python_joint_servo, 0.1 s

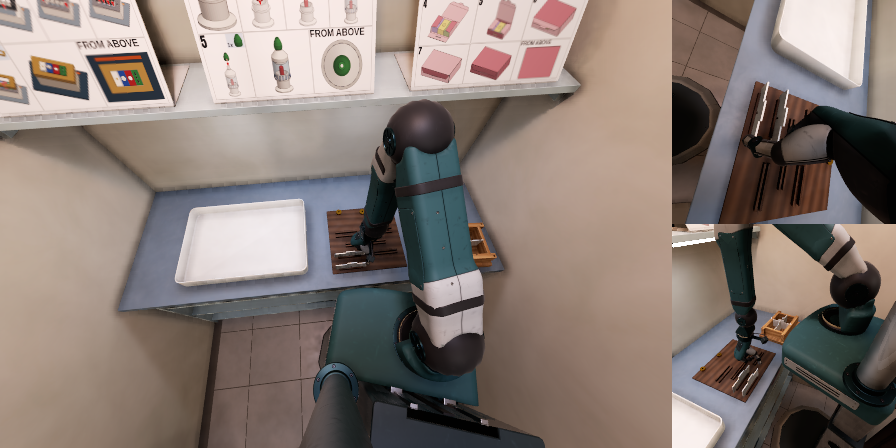R joints -25 47 133 -10 -52, 361 122 129, 1 -52 -85, 27 82 -50, 0, tips 64 32 115, 20 44 118, 5 36 71. Torso joints 870. Base. Camera 4 185 964, 47 9 -88, 18 -98 0
arm.servo_j([-0.439, 0.812, 2.323, -0.183, -0.915])
arm.gripper.move(0.000)
arm.move_thumb(0.064, 0.032, 0.115)
arm.move_index(0.020, 0.044, 0.118)
arm.move_middle(0.005, 0.036, 0.071)
torso.move(0.870)
base.move(0.000, 0.000, 0.000)

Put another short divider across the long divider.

arm.servo_j([-0.601, 0.827, 2.308, -0.199, -0.904])
arm.move_index(0.021, 0.043, 0.118)
